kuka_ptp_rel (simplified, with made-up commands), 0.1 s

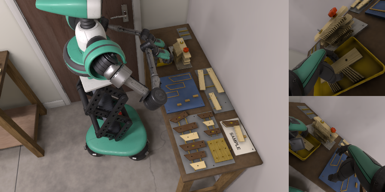R joints 45 43 -65 131 22 -94 75, 391 -79 995, 2 2 -100, 100 -6 2, 80, tips 15 -1 124, 24 94 125, 7 95 126, -10 40 66, -22 39 59. L joints 26 37 -50 106 15 -68 43, 470 127 869, 1 7 -100, -99 16 0, 45, tips 15 -17 124, 24 -77 125, 7 -78 125, -10 -40 59, -21 -39 54. Torso joints 362. Base. Camera -81 -979 2033, 20 55 -81, 92 -40 -4

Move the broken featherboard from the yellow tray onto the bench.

L: PTP_REL {A1 0.30, A2 0.22, A3 0.32, A4 0.86, A5 0.51, A6 -0.90, A7 -0.16}
L: GRIP(30.6)
L: SET_ring({ring_x 0.1, ring_y -0.5, ring_z -1.1})
L: SET_little({little_x -0.2, little_y -0.8, little_z -1.4})
